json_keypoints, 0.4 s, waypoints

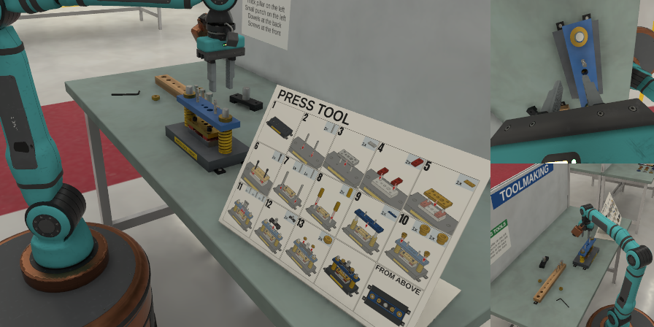R 318 -418 1050, 0 -1 -100, -92 39 0, 38. Base. Camera -568 -1053 1418, 74 47 -48, 54 -84 3
{"arm": {"points": [318.0, -416.7, 1170.3, 344.3, -429.5, 1050.4, 290.8, -406.5, 1050.3]}, "base": [0.0, 0.0, 0.000]}

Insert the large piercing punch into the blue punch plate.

{"arm": {"points": [437.7, -299.1, 1129.5, 464.6, -311.5, 1009.6, 411.0, -288.6, 1009.4]}, "base": [0.1, 0.1, 0.000]}
